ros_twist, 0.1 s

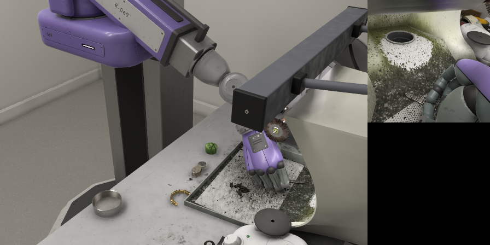R 85 622 -1, -27 40 -87, 83 56 0, 0, tips 18 37 104, 19 54 103, 7 37 87, -8 31 78, -19 33 70. Camera 722 818 541, -69 -51 -52, -59 81 0

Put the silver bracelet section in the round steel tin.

twist: {linear: {x: -0.002, y: 0.000, z: 0.018}, angular: {x: 0.00, y: 0.00, z: 0.00}}
gripper: {position: 0.000}
thumb: {thumb_x: 0.000, thumb_y: 0.000, thumb_z: 0.000}
index: {index_x: 0.000, index_y: 0.000, index_z: 0.000}
middle: {middle_x: 0.000, middle_y: 0.000, middle_z: 0.000}
ring: {ring_x: 0.000, ring_y: 0.000, ring_z: 0.000}
little: {little_x: 0.005, little_y: 0.000, little_z: -0.010}
